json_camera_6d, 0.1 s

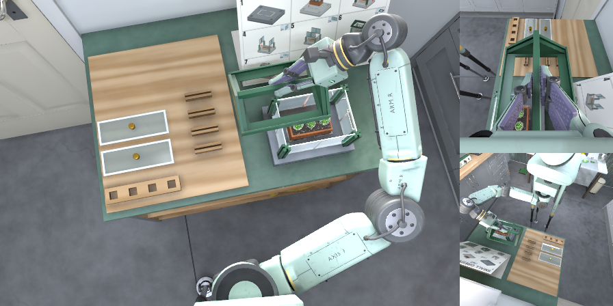R 119 -155 836, -70 29 65, -20 -96 21, 12. Base. Camera 1035, 1 -22 -98
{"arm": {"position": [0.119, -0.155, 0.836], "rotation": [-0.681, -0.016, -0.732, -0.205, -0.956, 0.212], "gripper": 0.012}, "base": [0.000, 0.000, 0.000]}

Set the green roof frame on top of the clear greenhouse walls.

{"arm": {"position": [0.172, -0.139, 0.833], "rotation": [-0.682, -0.017, -0.731, -0.204, -0.956, 0.212], "gripper": 0.000}, "base": [0.000, 0.000, 0.000]}
